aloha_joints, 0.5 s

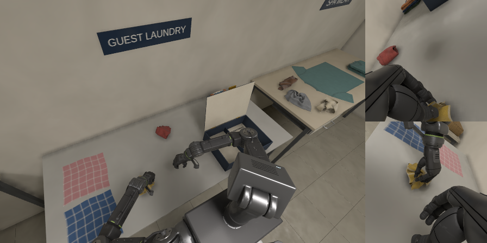R joints 69 38 -88 118 61 -58 19, 414 -20 162, -5 -10 -99, 43 90 -11, 24, tips 13 21 105, 17 58 105, 4 57 106, -11 58 102, -23 59 91. L joints 31 53 -59 108 56 -44 -4, 450 163 55, 0 0 -100, -63 78 0, 0, tips 13 -30 105, 18 -43 106, 3 -42 105, -11 -38 102, -23 -40 92. Torso joints 800. Base. Camera 51 213 1116, 54 -33 -77, -47 -88 5
[0.538, 0.933, -1.028, 1.885, 0.976, -0.769, -0.074, 0.00, 0.013, -0.030, 0.105, 0.018, -0.043, 0.106, 0.003, -0.042, 0.105, -0.011, -0.038, 0.102, -0.023, -0.040, 0.092, 1.210, 0.666, -1.541, 2.064, 1.063, -1.020, 0.327, 0.30, 0.013, 0.021, 0.105, 0.017, 0.058, 0.105, 0.004, 0.057, 0.106, -0.011, 0.058, 0.102, -0.023, 0.059, 0.091, 0.800, 0.000, 0.000, 0.000]

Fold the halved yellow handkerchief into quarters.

[0.537, 0.933, -1.028, 1.886, 0.974, -0.769, -0.072, 0.47, 0.013, -0.008, 0.105, 0.018, -0.068, 0.106, 0.003, -0.069, 0.106, -0.012, -0.069, 0.104, -0.025, -0.070, 0.093, 1.210, 0.666, -1.541, 2.064, 1.063, -1.020, 0.326, 0.30, 0.013, 0.020, 0.104, 0.017, 0.058, 0.105, 0.004, 0.057, 0.106, -0.010, 0.058, 0.102, -0.023, 0.059, 0.091, 0.800, 0.000, 0.000, 0.000]
